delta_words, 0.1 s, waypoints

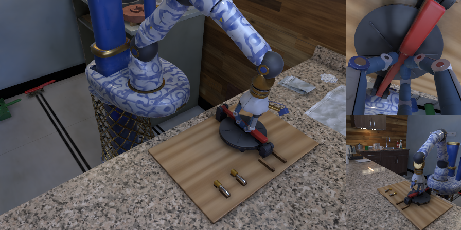R 251 670 717, -8 99 8, -85 -2 -53, 7, tips 0 -17 144, 6 7 141, -5 7 141. Base. Camera 1583, 0 66 75, 100 -1 0

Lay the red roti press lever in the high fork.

R up 1 open 3t500499500i501501500m499501500 B500500500
